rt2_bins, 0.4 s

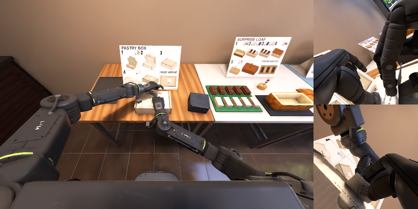R 543 9 89, 81 6 -59, 57 19 80, 0, tips 13 32 104, 20 46 105, 5 44 105, -9 36 47, -19 35 43. L 606 -16 94, 20 -62 -76, -39 66 -64, 31, tips 13 -10 104, 12 -70 105, 6 -37 62, -9 -34 55, -18 -33 50. Base. Head 0 53. Camera 127 0 586, 61 0 -80, 0 -100 0

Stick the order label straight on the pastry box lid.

0 130 129 127 123 179 151 201 127 120 128 128 132 128 128 134 128 128 126 132 128 127 130 128 128 128 128 128 128 111 127 129 128 128 128 128 128 128 128 128 128 128 128 128 128 128 128 128 128 128
